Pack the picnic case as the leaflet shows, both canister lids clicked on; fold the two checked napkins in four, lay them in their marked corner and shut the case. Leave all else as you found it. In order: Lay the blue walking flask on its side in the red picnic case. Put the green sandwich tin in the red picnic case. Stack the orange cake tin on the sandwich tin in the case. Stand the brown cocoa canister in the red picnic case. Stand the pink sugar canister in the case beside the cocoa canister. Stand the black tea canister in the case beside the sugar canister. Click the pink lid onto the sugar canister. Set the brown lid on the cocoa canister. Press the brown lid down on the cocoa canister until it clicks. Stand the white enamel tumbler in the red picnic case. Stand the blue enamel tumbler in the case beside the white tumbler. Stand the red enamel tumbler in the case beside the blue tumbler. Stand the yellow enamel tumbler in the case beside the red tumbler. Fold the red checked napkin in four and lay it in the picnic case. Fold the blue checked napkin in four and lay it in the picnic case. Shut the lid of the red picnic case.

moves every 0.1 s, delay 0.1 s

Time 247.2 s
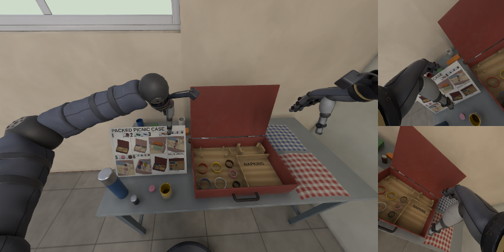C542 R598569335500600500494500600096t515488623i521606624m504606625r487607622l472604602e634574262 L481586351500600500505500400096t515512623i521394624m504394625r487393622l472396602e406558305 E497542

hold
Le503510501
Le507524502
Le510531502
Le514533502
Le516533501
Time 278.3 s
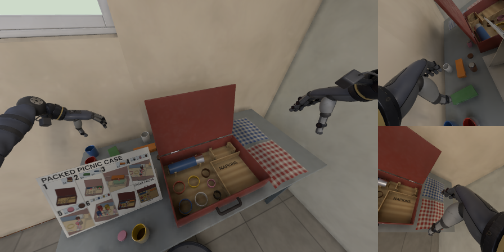C542 R598568335500600500494500600096t515488623i521606624m504606625r487607622l472604602e634574262 L381613365507600506424509436075t515498624i521408626m504408626r487408622l473408608e374572273 E497542

L500500485 B515500500
L501500485 B516500500
L501500485 B516500500
L501500484 B516500500
L501500484e492495482 B516500500
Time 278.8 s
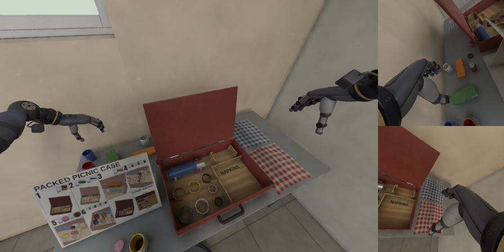C542 R598568335500600500494500600096t515488623i521606624m504606625r487607622l472604602e634574262 L381613357506600506424509435075t515498624i521408626m504408626r487408622l473408608e370572265 E497542

L501500485e493494483 B516500500
L501500485e494496485 B515500500
L500500486e494495486 B514500500
L500499487e495496487 B513500500
L501500489e496497489 B512500500
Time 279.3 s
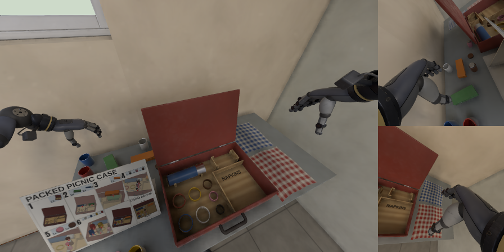C542 R598569335500600500494500600096t515488623i521606624m504606625r487607622l472604602e634574262 L381613348506600505424508436075t515498624i521408626m504408626r487408622l473408608e366569255 E497542

L501500490 B510500500
L500500491 B508500500
L500499493 B507500500
L500499495 B505500500
hold
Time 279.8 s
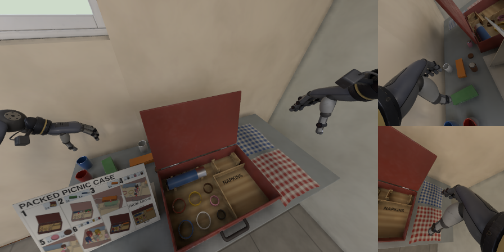C542 R598568335500600500494500600096t515488623i521606624m504606625r487607622l472604602e634574262 L382613344507600506424509436075t515498624i521408626m504408626r487408622l473408608e364568250 E497542

L500500497 B501500500
L500499495 B501500499
R501500498 L499499496 B500500497
R503500498 L498500498 B500500495
R504500497500501500500 L498501498500499500500 B500500493
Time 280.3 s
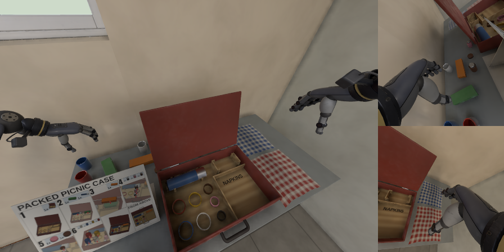C542 R599568334500600500494500600096t515488623i521606624m504606625r487607622l472604602e634574261 L382613343507600506424509436075t515498624i521408626m504408626r487408622l473408608e364567249 E497542

R504500497 L497500496 B500500492
R503500497500501500500 L495500495500499500500 B500500490
R503500497 L493500493500499500500 B500500489
R503500497500501500500 L493500492500498500500 B500500487
L492500491500498500500 B500500486
